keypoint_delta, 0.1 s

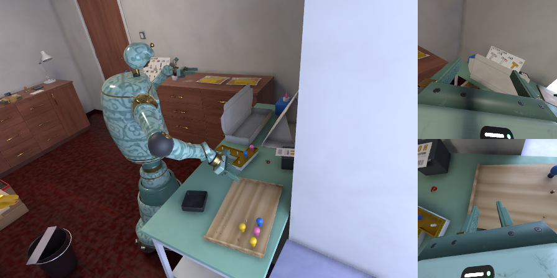R 38 781 922, 70 71 -9, -12 0 -99, 40. L -168 485 1782, 99 7 -15, -14 -7 -99, 110. Base. Camera 882, -7 52 85, 99 13 0

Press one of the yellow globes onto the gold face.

R491500453501501484490500486 L500500500 B500500500
